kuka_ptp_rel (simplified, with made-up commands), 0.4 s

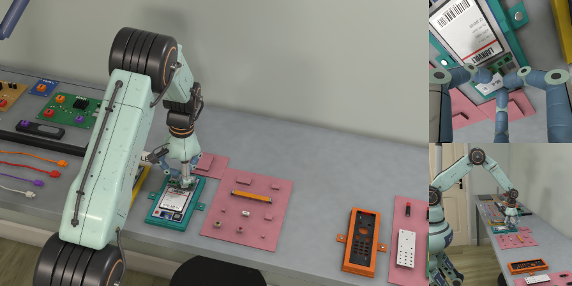R joints -17 38 96 -3 39 -28, 494 160 882, 0 0 -100, 67 74 0, 19, tips 0 -20 133, 11 6 128, -16 12 132. Torso joints 290. Base. Camera -501 -532 1989, 66 40 -63, 54 -84 4

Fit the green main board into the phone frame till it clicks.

PTP_REL {A1 -0.17, A2 1.99, A3 -2.00, A4 -1.09, A5 1.83, A6 9.41}
GRIP(3.9)
SET_middle({middle_x -1.0, middle_y -1.9, middle_z 0.2})
